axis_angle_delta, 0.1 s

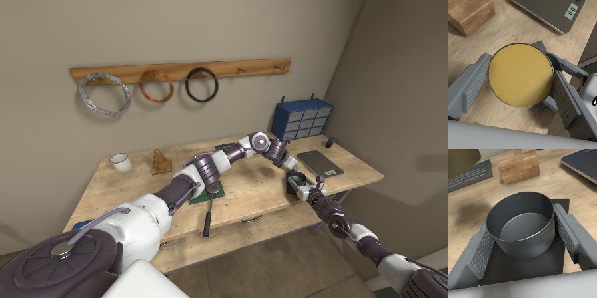R 774 -36 40, 79 55 -28, 57 -82 0, 75. L 760 27 130, 64 -31 -70, -42 -91 1, 80. Camera 133 42 642, 69 39 -61, 49 -87 0

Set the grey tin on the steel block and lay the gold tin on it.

right position: 0.0 0.0 0.0; rotation: -0.78 0.62 -0.06 0.1; gripper: 6.5
left position: 1.0 -5.0 -0.9; rotation: -0.03 -0.36 -0.93 4.8; gripper: 7.0
